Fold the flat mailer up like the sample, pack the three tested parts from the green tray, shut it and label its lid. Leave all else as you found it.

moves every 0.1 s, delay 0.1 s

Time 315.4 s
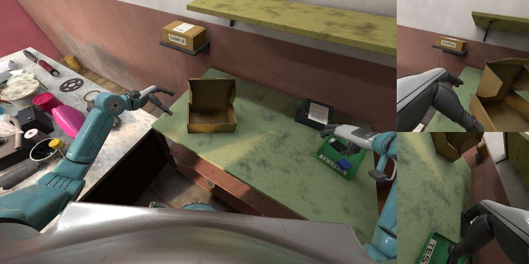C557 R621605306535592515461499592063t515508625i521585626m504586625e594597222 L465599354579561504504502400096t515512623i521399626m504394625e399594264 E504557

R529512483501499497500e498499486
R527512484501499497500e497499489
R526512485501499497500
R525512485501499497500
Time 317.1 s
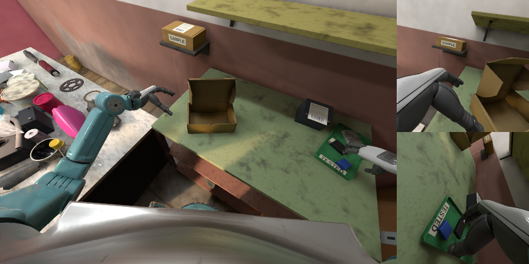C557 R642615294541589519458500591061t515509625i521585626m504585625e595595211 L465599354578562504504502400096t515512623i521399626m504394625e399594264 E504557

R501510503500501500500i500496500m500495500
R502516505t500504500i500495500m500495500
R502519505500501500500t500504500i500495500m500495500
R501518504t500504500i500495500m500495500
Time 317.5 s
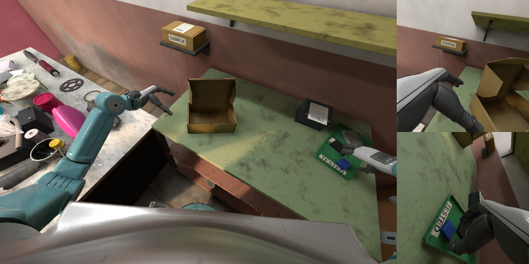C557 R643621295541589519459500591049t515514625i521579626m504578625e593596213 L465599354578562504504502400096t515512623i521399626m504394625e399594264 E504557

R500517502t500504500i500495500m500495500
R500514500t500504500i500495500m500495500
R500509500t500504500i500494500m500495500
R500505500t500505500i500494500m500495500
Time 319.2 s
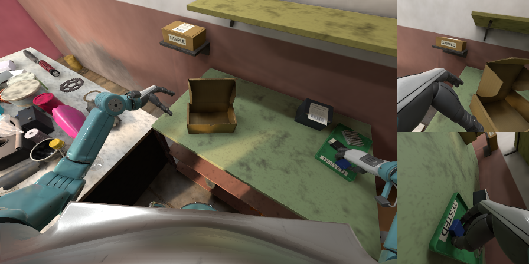C557 R643626296542589519459500591029t515523624i521567626m504568625e592597213 L465599354578562504504502400096t515512623i521399626m504394625e399594264 E504557

R498480496t501516496i499489497m500494498
R496474494t501514497i499491498m500495499
R496474493
R497481495
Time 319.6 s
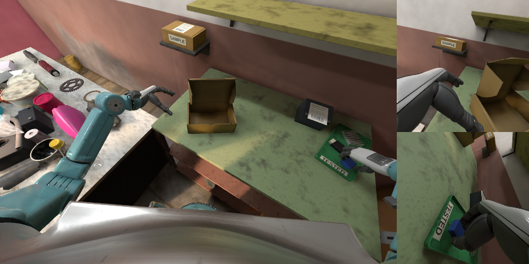C557 R642620294542589519459500591029t515523625i521567626m504568625e593596212 L465599354578562504504502400096t515512623i521399626m504394625e399594264 E504557

R498490497i500490497m501495498
hold
hold
R500500500
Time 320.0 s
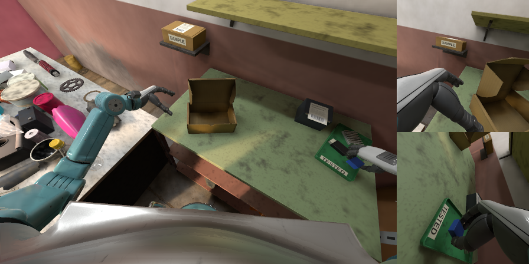C557 R641614293542589519459500591030t515523625i521567626m504568625e594595211 L465599354578562504504502400096t515512623i521399626m504394625e399594264 E504557

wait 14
Rt502514497
hold
hold
hold
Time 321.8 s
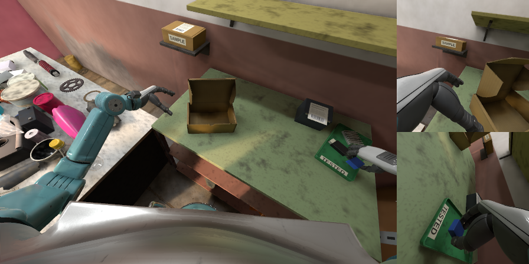C557 R641614293542589519459500591030t516523625i521567626m504568625e594595211 L465599354578562504504502400096t515512623i521399626m504394625e399594264 E504557

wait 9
R497499501500499500500
R492499504501498500500
R478498511501493500500
R465496517501489500500
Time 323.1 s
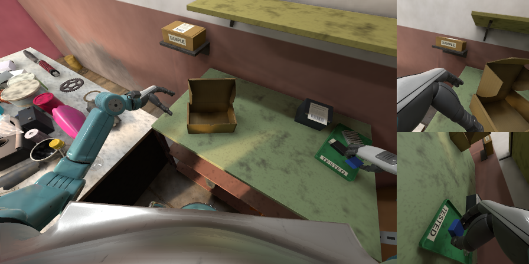C557 R639614294541589520458500591030t516523625i521567626m504568625e593595211 L465599354578562504504502400096t515512623i521399626m504394625e399594264 E504557

R455494520501486499500e496505506
R451494521501485499500e496505508
R450494521501484500500e497504509
R450494519501484500500e498503510
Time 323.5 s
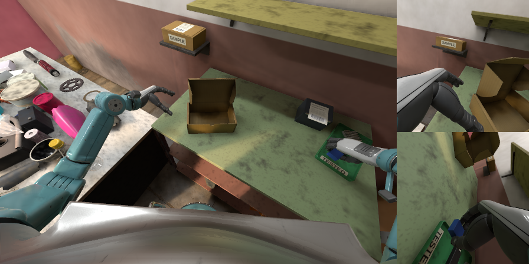C557 R619611303537588529439499579030t516523625i521567626m504567625e592597214 L465599354578562504504502400096t515512623i521399626m504394625e399594264 E504557

R449494518501484500500t501516496i500490497m500494498e498503511
R449494518502485500500t501514497i500491498e498503513
R449494518502485500500t501516496i500490497e498503516
R449495518501484499500t501518496i499489497e498504520
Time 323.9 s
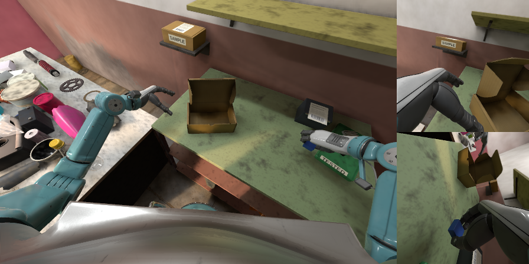C557 R597609312530587539423498563030t516523625i521567626m504567625e591598220 L465599354578562504504502400096t515512623i521399626m504394625e399594264 E504557

R450495519501484499500t501520495i499487497m500493498
R450496520501484500500t501514497i500491498m500495498
R451496521502485500500t501516496i500490497m500494498
R451497521502485500500t501518496i500488497e491503532
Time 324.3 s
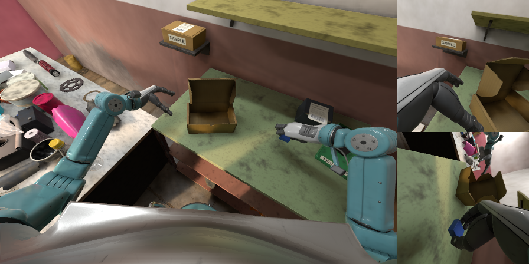C557 R577607319523586545411499546029t516523625i521567626m504567625e590599228 L465599354578562504504502400096t515512623i521399626m504394625e399594264 E504557

R451496521501484500500t501520495i499487496m500493498e488503535
R450493520501484500500t501517496i499489497m500494498e487500536
R450490517502484500500t501515496i499490497m500495498e486498535
R450489514502485499500t501517496i500489497m500494498e484497534
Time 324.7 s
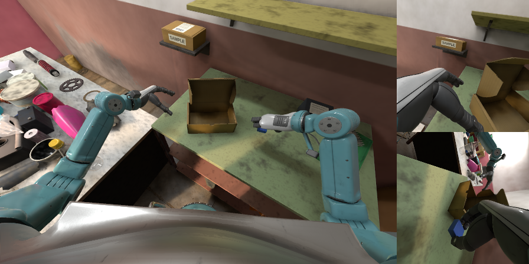C557 R553604329511585552403499522029t516523625i521567626m504567625e584599246 L465599354578562504504502400096t515512623i521399626m504394625e399594264 E504557

R451491515501485499500t501515496i500490497m500495498e482496534
R452495518501486500500t501514497i500491498e479495534
R456503523501489500500t501515497e477495530
R462510528501493500500t501517496i499490497e476495526
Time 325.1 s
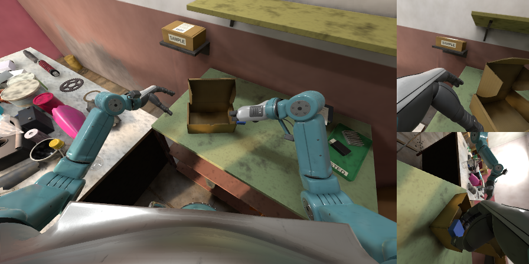C557 R534601335502584554400500503029t516523625i521567625m504567625e578598257 L465599354578562504504502400096t515512623i521399626m504394625e399594264 E504557

R468516530t501519495i499488496m501494498e479494521
R474520530500499501500t501520495i500487496e489492519
R479523528e495490517
R483525526i500488497e498490515
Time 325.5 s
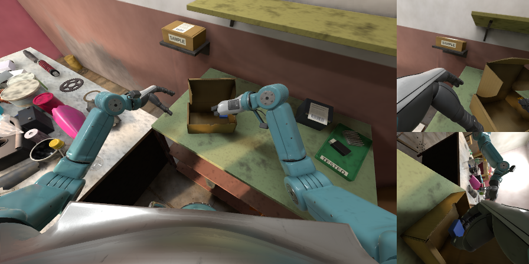C557 R519609349498584554400500496029t516523624i521567625m504567625e570594269 L465599354578562504504502400096t515512623i521399626m504394625e399594264 E504557

R487525521e498492512
R491526517e500493510
R495524511e500496506
R498520507e502497503
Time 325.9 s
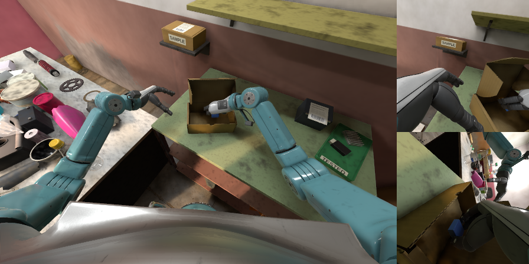C557 R513618357498584554400500496029t516523624i521567625m505567625e569591273 L465599354578562504504502400096t515512623i521399626m504394625e399594264 E504557

R499516503t501517496i499489497e504498501
R500511501t501514497i499491498m500495499e504498501
R500506500e503499500
R500502500
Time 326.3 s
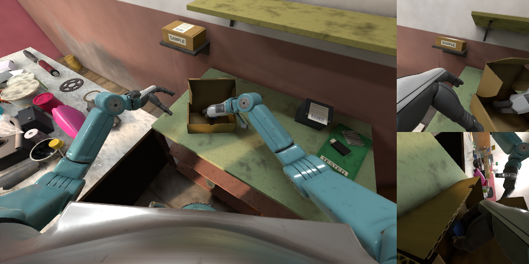C557 R513625359498584554400500497029t516523624i521567625m505567625e570590274 L465599354578562504504502400096t515512623i521399626m504394625e399594264 E504557

Rm500495498
hold
hold
hold
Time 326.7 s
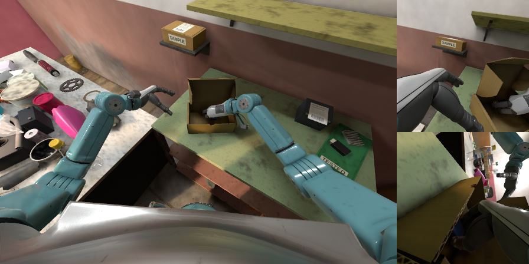C557 R513626359498584555400500497030t516523625i521567626m504567625e570590274 L465599354578562504504502400096t515512623i521399626m504394625e399594264 E504557

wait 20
Rt500508499i500494499m500497499
Rt500501500i500499500m500499500
Rt500499500i500501500m500501500
Rt500499500i500502500m500502500
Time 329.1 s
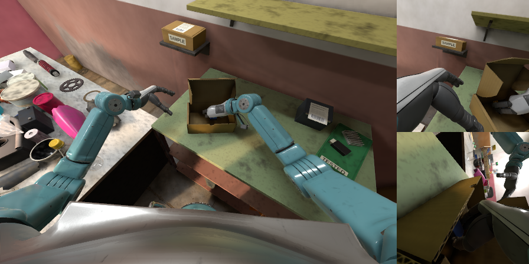C557 R513626359498584554400500497032t516521625i521568626m504568625e570590274 L465599354578562504504502400096t515512623i521399626m504394625e399594264 E504557

Rt500499500i500502500m500503500
Rt500498500i500503500m500503500
Rt500494500i500508500m500507500
Rt499489500i500513500m500512500
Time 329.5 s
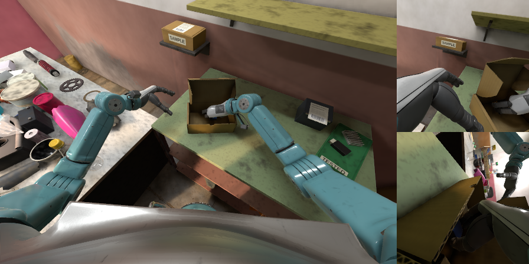C557 R513626359498584555400500497039t516519625i521572626m504572625e570590274 L465599354578562504504502400096t515512623i521399626m504394625e399594264 E504557

Rt499485500i500516500m500516500
Ri500513500m500514500
Ri500507499
hold
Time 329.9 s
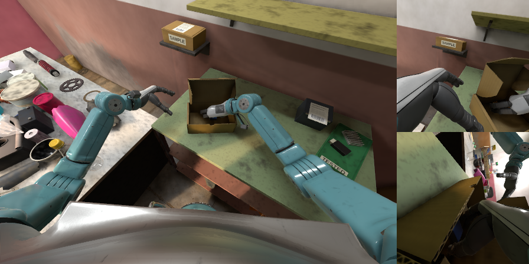C557 R513626359498584555400500497068t515505625i521588626m504588626e570590274 L465599354578562504504502400096t515512623i521399626m504394625e399594264 E504557

Rm500501500
R500499500
R500496500
R500490499
R502483498500502500500
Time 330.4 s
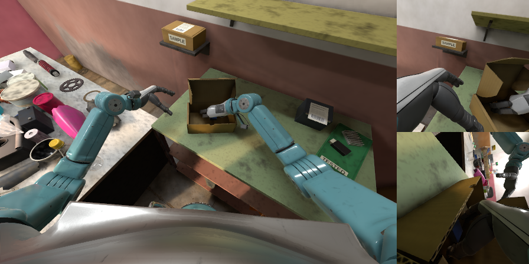C557 R513625359498584555400500497071t515504625i521589625m504590626e571590274 L465599354578562504504502400096t515512623i521399626m504394625e399594264 E504557

R505475495500505501500
R509471491499509503500
R512472487499513504500
R515474485499516505500
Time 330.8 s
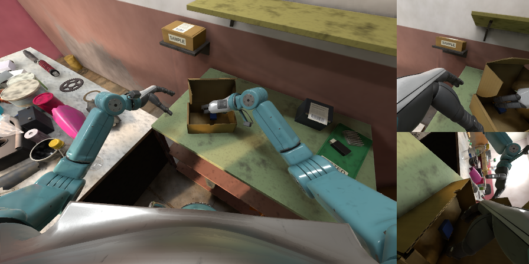C557 R516614356501584554400497506071t515504625i521589625m504590626e575590272 L465599354578562504504502400096t515512623i521399626m504394625e399594264 E504557

R516476484499518505500
R518478483498518505500
R520480483498518505500
R521482482499518506500e503510481
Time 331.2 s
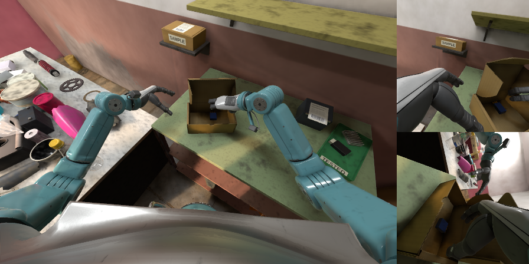C557 R523604349508585551406490532071t515504625i521589625m504590626e579594264 L465599354578562504504502400096t515512623i521399626m504394625e399594264 E504557

R522485482499518506500
R524489482498518505500
R527494483498518505500
R529500485498518505500
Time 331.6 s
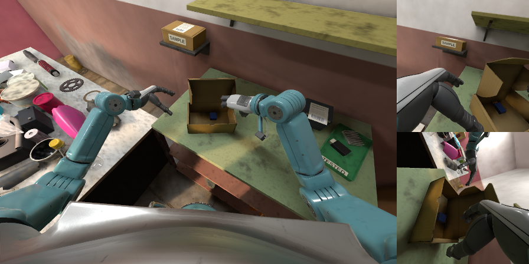C557 R532598342513587547417484553071t515504625i521589625m504590626e580597258 L465599354578562504504502400096t515512623i521399626m504394625e399594264 E504557

R530506488499518505500
R531510492499518505500
R532512495499518505500
R533511497498518505500
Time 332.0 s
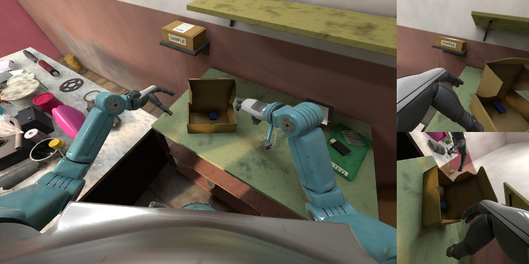C557 R545600336518589541435479573071t515504625i521589625m504590626e582600247 L465599354578562504504502400096t515512623i521399626m504394625e399594264 E504557

R533508497498518505500e495505485
R534505498499518504500
R535502498499518504500
R535500497499518505500
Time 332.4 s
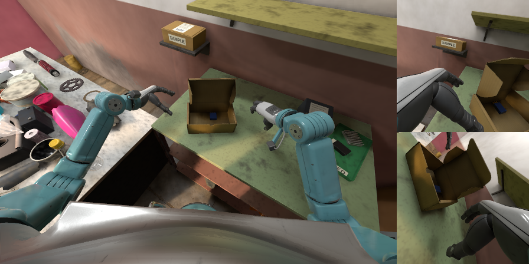C557 R561604335521592533462477589071t515504625i521589625m504590626e581602240 L465599354578562504504502400096t515512623i521399626m504394625e399594264 E504557

R535498496499518505500
R535497495498518505500
R536496494498518505500
R536497492499518505500
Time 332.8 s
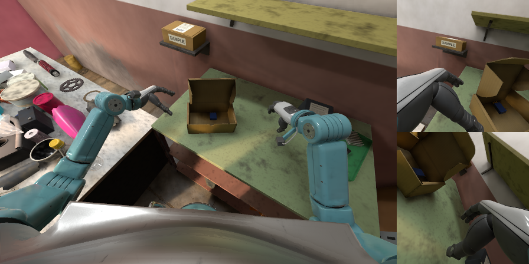C557 R574604333522594526485477596071t515504625i521589625m504590626e581603238 L465599354578562504504502400096t515512623i521399626m504394625e399594264 E504557

R535498490499518505500
R535498489498518505500
R535499488498518505500
R536500488499518505500
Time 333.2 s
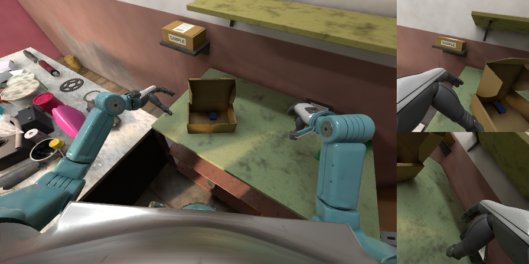C557 R590603328520596519513479597071t515504625i521589625m504590626e581603237 L465599354578562504504502400096t515512623i521399626m504394625e399594264 E504557

R536501487499518505500
R536502487498518505500
R536504487498518505500
R538505488499518504500
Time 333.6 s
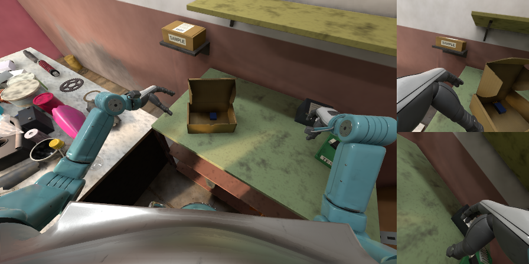C557 R607603322515598511543483589071t515504625i521589625m504590626e581603237 L465599354578562504504502400096t515512623i521399626m504394625e399594264 E504557

R538506488499518505500
R539507489498518505500
R540508490498518505500
R540510491498518505500
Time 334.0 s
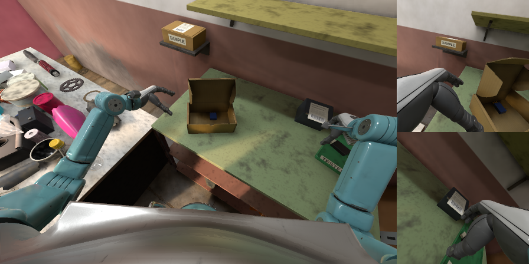C557 R623606317510599505566490575071t515504625i521589625m504590626e584601240 L465599354578562504504502400096t515512623i521399626m504394625e399594264 E504557

R541512492499518505500
R542513493499518504500
R543514495498517504500
R538513497499515504500
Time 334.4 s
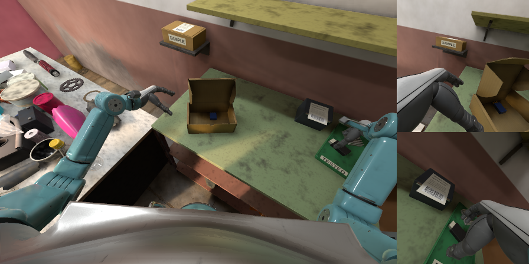C557 R638611313504600502582496557071t515504625i521589625m504590626e586599243 L465599354578562504504502400096t515512623i521399626m504394625e399594264 E504557

R525509498500510502500
R512505499500504500500
hold
hold
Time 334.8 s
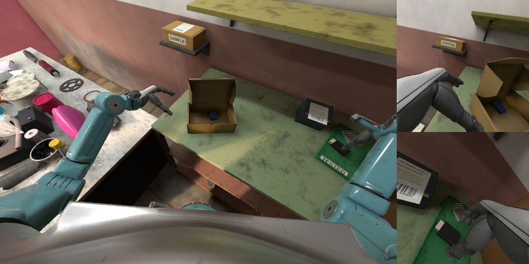C557 R650615312500600501590500544071t515504625i521589625m504590626e590596247 L465599354578562504504502400096t515512623i521399626m504394625e399594264 E504557

R500500500500500500500
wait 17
R500501500t500503500i500494500m500495500
R501504500
R502511501i500494500m500495499
